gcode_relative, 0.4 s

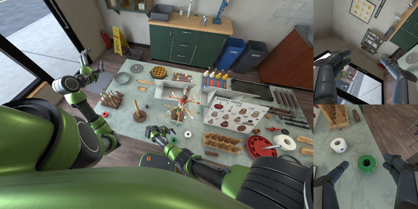R 324 -80 73, -21 -76 -62, -96 26 0, 81, tips 0 -49 145, 12 49 147, -12 48 147. L 544 461 630, 98 16 15, 20 -37 -91, 69, tips 0 44 146, 12 -43 147, -12 -43 147. Base. Camera 98 16 1009, 49 10 -87, 20 -98 0

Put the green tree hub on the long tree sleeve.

T1 G91 G1 X-3.0 Y-12.9 Z-36.7 A-0.3 B0.1 C-0.7 S65.6
T1 M100 (thumb) 0.0 0.8 0.1
T1 M100 (index) 0.0 -1.6 0.0
T1 M100 (middle) 0.0 -1.9 0.0
